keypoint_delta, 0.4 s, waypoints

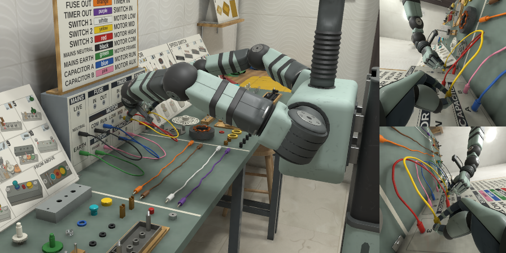R -137 472 1574, -55 84 -1, -37 -25 -90, 2, tips 12 29 104, 13 51 105, 5 37 56, -8 35 50. L -189 458 1439, -42 82 38, -33 25 -91, 2, tips 13 -29 104, 14 -50 105, 6 -37 56, -8 -35 50. Base. Camera 566, 1 32 95, 100 -3 0

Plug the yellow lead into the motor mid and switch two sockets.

R496498500505502497507504506t501508498i501492498m500500500r500500500 L499499500501499504498501496t500493498i500507498m500500500r500500499 B500500500
